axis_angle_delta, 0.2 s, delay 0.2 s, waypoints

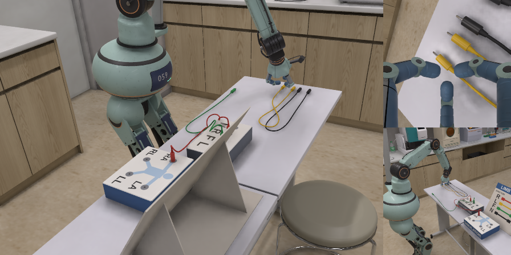R 489 273 766, 2 54 -84, -2 -84 -55, 21, tips 0 -18 133, 16 9 133, -16 9 133. Base. Camera 967 -1180 1417, -48 73 -49, 85 52 -6

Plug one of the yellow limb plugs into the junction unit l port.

position: -0.8 0.9 -2.7; rotation: 0.13 0.04 -0.99 2.4; gripper: 2.1; thumb: 0.0 0.0 -0.1; index: 0.0 0.0 0.0; middle: 0.0 0.0 0.0
base: 0.0 0.0 0.0
